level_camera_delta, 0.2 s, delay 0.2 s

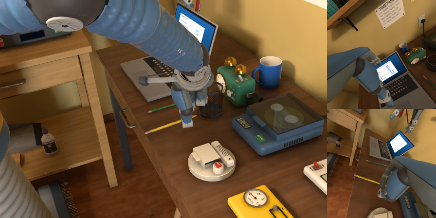R 13 663 912, 0 100 0, 5 0 100, 0, tips 29 64 176, 33 87 178, 11 72 104, -19 68 93. L -31 451 1316, 0 100 0, -93 0 -37, 154, tips 26 17 196, 37 -167 198, 7 -168 200, -22 -169 194. Camera 732, -5 56 83, 100 9 0

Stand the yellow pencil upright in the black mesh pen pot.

R499488502500499496501t500502499i500498499m500500500r500500500 L500500500500500500500
